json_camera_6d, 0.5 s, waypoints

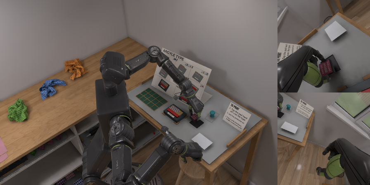R 241 304 1302, 10 73 67, 92 -34 22, 26, tips 15 18 124, 15 75 126, 7 43 74, -10 40 66, -21 39 59. L 361 155 1817, 9 73 68, -63 -49 61, 25, tips 14 -19 124, 17 -73 125, 7 -45 62, -11 -43 56, -22 -41 51. Base. Camera 1438, -11 -73 -67
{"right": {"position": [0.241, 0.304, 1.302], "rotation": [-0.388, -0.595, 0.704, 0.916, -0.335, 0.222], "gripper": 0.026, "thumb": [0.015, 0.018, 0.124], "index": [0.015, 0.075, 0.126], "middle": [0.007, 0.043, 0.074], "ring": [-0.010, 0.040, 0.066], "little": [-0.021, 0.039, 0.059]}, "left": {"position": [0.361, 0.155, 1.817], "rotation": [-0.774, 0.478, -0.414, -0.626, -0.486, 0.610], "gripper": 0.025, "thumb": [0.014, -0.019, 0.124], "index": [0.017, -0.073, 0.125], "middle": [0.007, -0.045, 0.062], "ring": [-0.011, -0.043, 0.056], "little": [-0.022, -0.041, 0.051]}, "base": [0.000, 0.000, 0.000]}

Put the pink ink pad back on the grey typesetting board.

{"right": {"position": [0.240, 0.304, 1.302], "rotation": [-0.388, -0.594, 0.704, 0.916, -0.336, 0.221], "gripper": 0.026, "thumb": [0.015, 0.018, 0.124], "index": [0.014, 0.074, 0.126], "middle": [0.007, 0.043, 0.074], "ring": [-0.010, 0.040, 0.065], "little": [-0.022, 0.039, 0.059]}, "left": {"position": [0.376, 0.175, 1.823], "rotation": [-0.773, 0.482, -0.413, -0.627, -0.481, 0.612], "gripper": 0.010, "thumb": [0.020, -0.061, 0.108], "index": [0.021, -0.032, 0.107], "middle": [0.007, -0.045, 0.063], "ring": [-0.010, -0.043, 0.056], "little": [-0.021, -0.041, 0.051]}, "base": [0.000, 0.000, 0.000]}
